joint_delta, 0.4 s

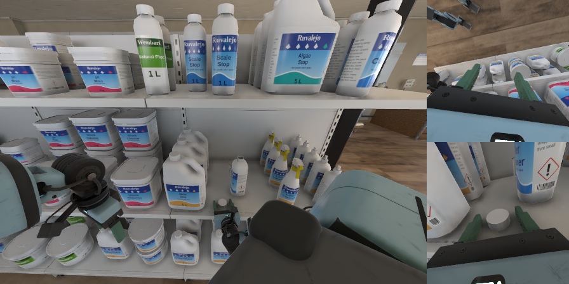R joints 20 52 -53 101 -47 -77 113, 441 -444 14, 80 -58 -15, -58 -81 0, 73. L joints 118 4 -109 78 -71 77 -1, 483 -19 222, -1 1 -100, 94 35 0, 75. Torso joints 497. Camera 107 -63 627, 64 -61 -46, -69 -73 0

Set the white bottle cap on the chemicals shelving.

R474518505575500454473502 L500500500501500500500500
